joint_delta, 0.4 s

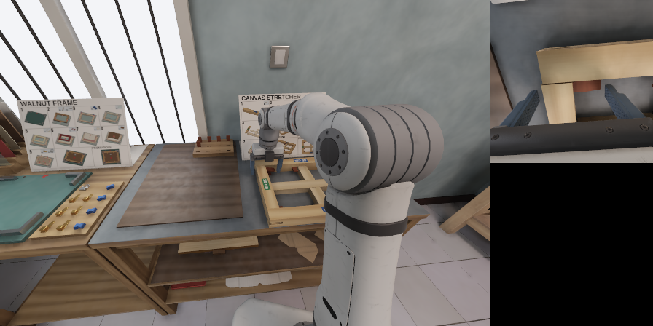R joints -20 17 95 0 69 4, 538 177 33, 0 0 -100, 28 -96 0, 98. Torso joints 255. Base. Camera 10 166 461, 79 15 -60, 18 -98 0

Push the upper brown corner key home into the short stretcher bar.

R499514479499506501500
